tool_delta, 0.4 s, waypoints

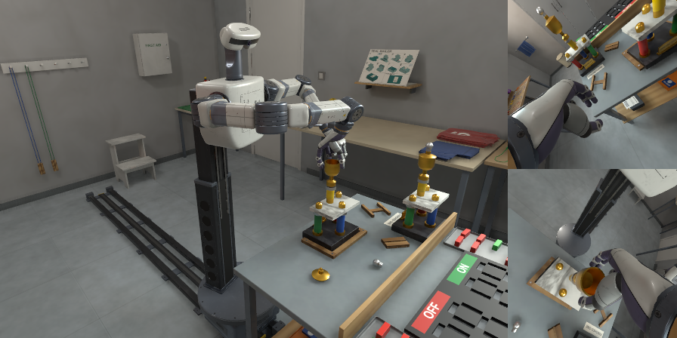R 279 470 1138, 20 96 -19, -70 28 66, 69, tips 15 5 124, 24 88 125, 6 89 126, -10 41 66, -21 39 59. L 371 573 1473, 0 100 0, -68 0 73, 35, tips 15 -22 124, 24 -72 125, 6 -72 126, -10 -40 66, -21 -39 60. Base. Camera 775, -1 38 92, 100 3 0

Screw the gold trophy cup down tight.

R501499500500475411489t500506500i500494500m500494500r500500499l500500500 L500500500500500500501t500501500i500500500m500500500r500500500l500500500 B500500500
